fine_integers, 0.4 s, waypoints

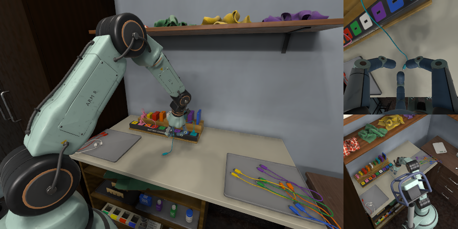R 545 -92 114, 24 21 -95, -75 -58 -31, 24, tips 0 -20 132, 17 10 133, -17 10 133. Base. Camera -144 -360 551, 85 35 -40, 38 -93 0
54549,-9165,11402,-25545,12408,-1747,2394,0,-1996,13224,1731,1021,13266,-1730,972,13258,0,0,0

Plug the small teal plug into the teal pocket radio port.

49364,-5030,6221,-29105,12011,64,2369,0,-2000,13216,1744,1021,13260,-1741,970,13251,2,-16,0
